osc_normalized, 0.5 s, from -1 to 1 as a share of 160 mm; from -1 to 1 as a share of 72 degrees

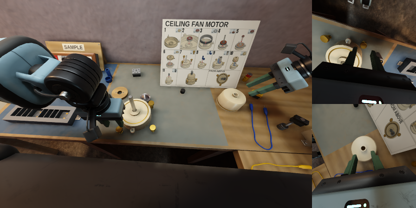R 521 -371 932, 12 49 -86, 97 -24 0, 40. L 345 164 905, 1 0 -100, -6 100 0, 40. Base. Camera 201 5 1250, 57 4 -82, 6 -100 0

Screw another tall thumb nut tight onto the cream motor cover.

[0.000, 0.000, 0.000, 0.000, 0.000, 0.000, 0.26, 0.002, -0.005, -0.275, 0.000, 0.000, 0.000, 0.27, 0.000, 0.000, 0.000]
